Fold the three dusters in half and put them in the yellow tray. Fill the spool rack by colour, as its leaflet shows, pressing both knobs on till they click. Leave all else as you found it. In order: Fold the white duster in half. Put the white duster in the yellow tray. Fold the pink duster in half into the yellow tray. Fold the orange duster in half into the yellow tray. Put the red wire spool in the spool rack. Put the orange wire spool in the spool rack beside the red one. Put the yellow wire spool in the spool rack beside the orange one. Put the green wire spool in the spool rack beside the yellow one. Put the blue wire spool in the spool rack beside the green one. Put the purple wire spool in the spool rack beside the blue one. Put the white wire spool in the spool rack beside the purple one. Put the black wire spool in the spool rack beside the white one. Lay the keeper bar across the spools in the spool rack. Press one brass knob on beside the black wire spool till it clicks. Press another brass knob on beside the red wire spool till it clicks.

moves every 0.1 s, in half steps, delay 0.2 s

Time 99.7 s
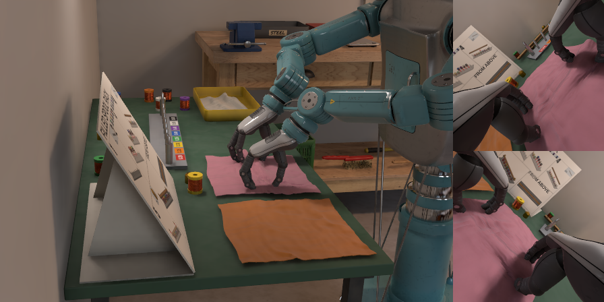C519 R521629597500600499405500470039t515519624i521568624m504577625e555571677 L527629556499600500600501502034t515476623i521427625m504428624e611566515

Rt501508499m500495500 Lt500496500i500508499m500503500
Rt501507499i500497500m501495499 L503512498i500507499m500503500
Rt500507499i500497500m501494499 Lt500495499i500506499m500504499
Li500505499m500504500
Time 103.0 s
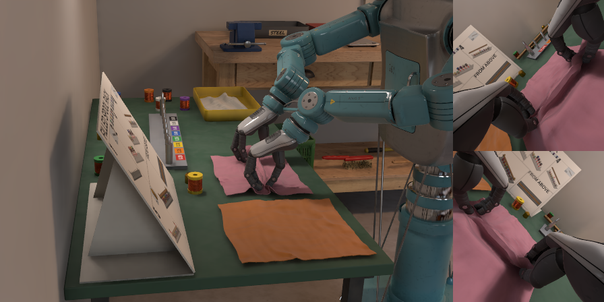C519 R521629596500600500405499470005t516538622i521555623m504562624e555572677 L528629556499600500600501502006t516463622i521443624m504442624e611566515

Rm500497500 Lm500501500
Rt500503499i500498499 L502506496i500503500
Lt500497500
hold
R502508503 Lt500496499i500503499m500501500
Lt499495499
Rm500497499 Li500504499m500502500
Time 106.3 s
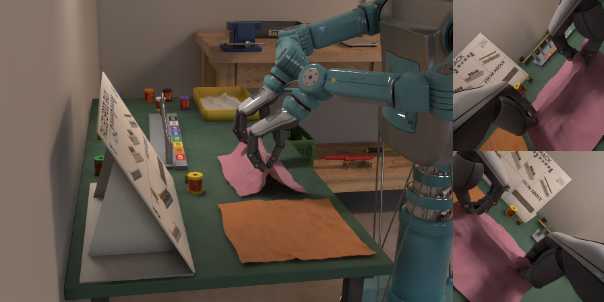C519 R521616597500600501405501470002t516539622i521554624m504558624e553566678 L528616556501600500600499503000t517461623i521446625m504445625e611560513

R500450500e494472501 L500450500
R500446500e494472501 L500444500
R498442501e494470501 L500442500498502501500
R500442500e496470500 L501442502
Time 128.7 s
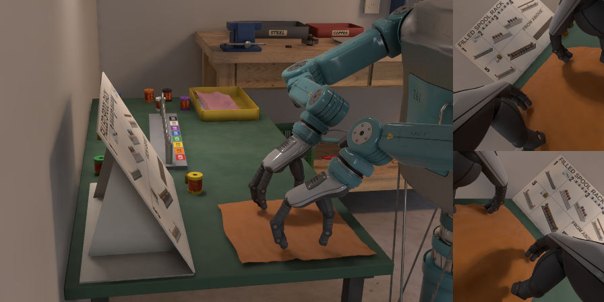C519 R534626526500600500406500466057t515511625i521583625m504583626e553580608 L542626485500600500600500506058t515490624i521417625m504417625e617560435

L500500500
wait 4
R501498497
L499500498
hold
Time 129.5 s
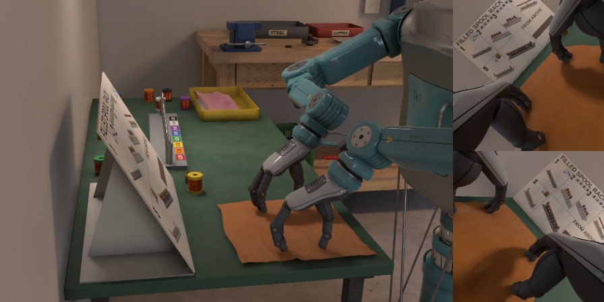C519 R534627526500600500406500466057t515511625i521583625m504583626e553579608 L542627486500600500600500506058t515490624i521417625m504417625e616561435

hold
hold
R500502500
R500506500 L502504499
R500510500 L502508499
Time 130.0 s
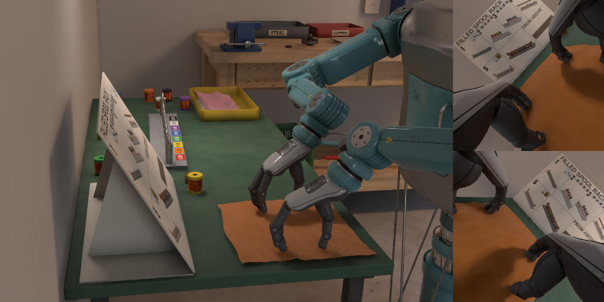C519 R534627526500600500406500466057t515511625i521583625m504583626e553579608 L542627485500600500600500506058t515490624i521417625m504417625e616561435

R500510500 L500510500
R500508500 L498508501
R500508500 L500508500
R500510500 L500508500
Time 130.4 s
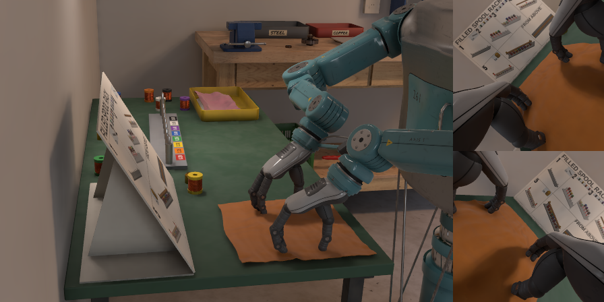C519 R534629526500600500406500466057t515511625i521583625m504583626e553580608 L542628485500600500600500506058t515490624i521417625m504417625e617561435

R501510502500500500500m500501500 L500510500
hold
Lm499499500
Rt500499500
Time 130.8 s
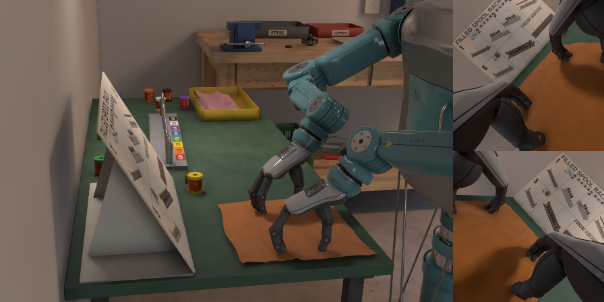C519 R534629526500600500406499466057t515511624i521583625m504583625e553580608 L542629485499600500600501506058t515491624i521417625m504417625e616562436

L502510499
Lm500498501
Rt500502500i500497500m500498500 L502510499t501496501i500503501m500502501
Rt500508500i500491500m500492500 Lt501491500i500509500m500508500
Rt500512500i500488500m500488500 L502508499t501487500i500512500m500512500
R500508500i500488500m500495500 Lt501500500i500512500m500512500
Rt500502500i500499500m501500500 Li500512500m500512500
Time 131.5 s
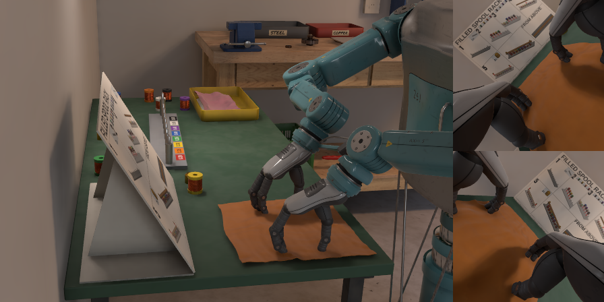C519 R534629526500600500406500466054t515511624i521578625m504582625e553580608 L542629485499600500600501506055t515490625i521420626m504420625e616562436

Rt501507499i500498499m500500499 Lt501495499i500504499m500499500
R497508502t501512499i500495499m500497500 Lt501488499i500506498m500498499
Rt501513499 Lt501485499i500508498m500499499
Rm500497500 L503510501
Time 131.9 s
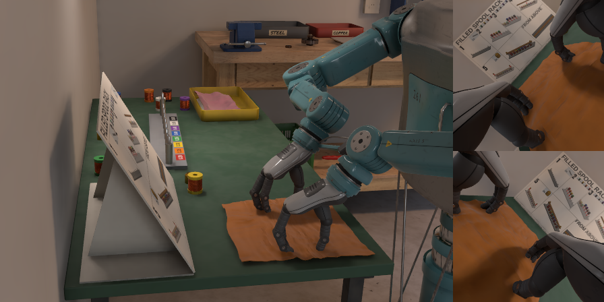C519 R535629526500600500406500466047t514513624i521572625m504578625e553580608 L542629485499600500600501506045t515487624i521426626m504430625e616562435

Rt501511498i500496499m500496499 Lt501489499
Rt501510498i500496499 Lt501488499i500503500m500502500
R496510500m500497500 L496508498m500502500
Rt501509499i500497500m500498500 Li500502500m500503500
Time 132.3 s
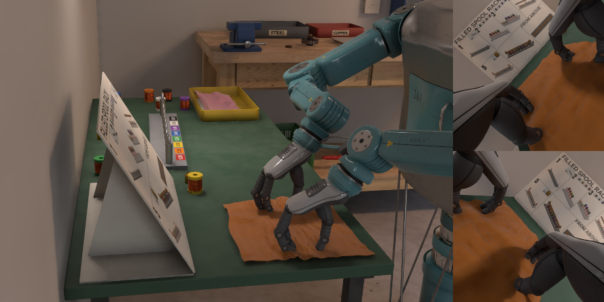C519 R535629526500600500406500466036t515520624i521567624m504574624e553580608 L543629485500600500600500506036t514483624i521434624m504430624e616562435

R496508500m500498500 Lt501488498i500503500m500503500
Lt501488498m500503500
Rt501509499i500497500m500498500 Lt501488498i500503499m500503500
Rt501510498m500498500 Lt501491499m500503500
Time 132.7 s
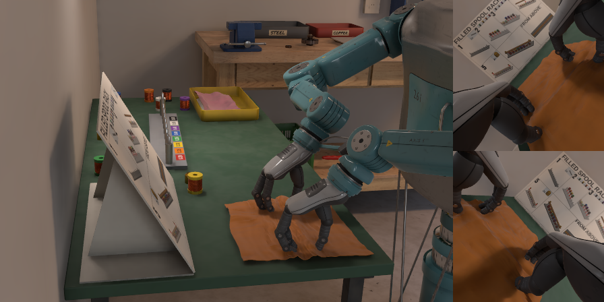C519 R535629526500600500406500466032t515521624i521565624m504571624e553581608 L543629485501600500600499506029t515479624i521436624m504433624e616562436

Ri500496499m500498500 Lt501494499i500502500
Rt501509499m500498500 Li500502500m500502500
Ri500497499m500498500 Lt501494499i500502500m500503500
Rt500504500 L502508499i500502500m500503500
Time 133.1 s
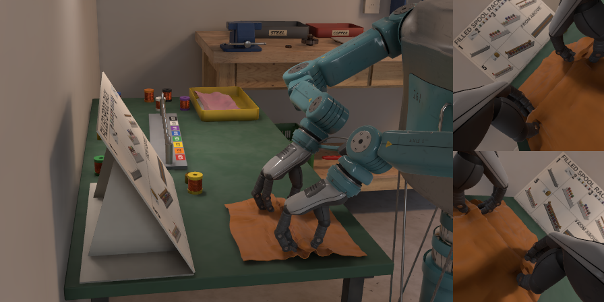C519 R534629526500600499406500466022t516529623i521563624m504569624e553581608 L542629485500600500600500506019t515471623i521439624m504435624e616562436

Ri500497500m500498500
Rt500504499i500497500m500498500 Lt500500501
Ri499496500m500498500 Lt499502501i500500501
Rt500505499m500498500 Li500499501
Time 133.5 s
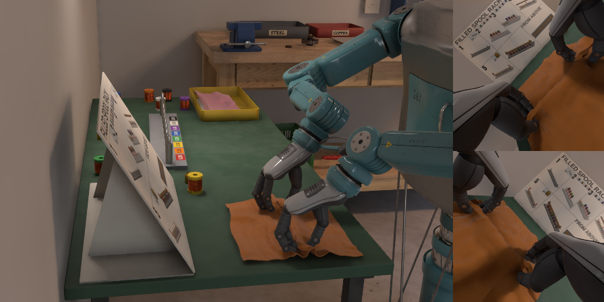C519 R534629526500600499406500466019t516530623i521562624m504567624e553581608 L542629485499600500600501506013t516466622i521441624m504436624e616562436

Lt499503501
Rt500504500i500496499m500498500 Lm500502501
Lt500499500i500502500m500503500
Rt500503500i500495499m500498500 Lt500495499i500504499m500504500
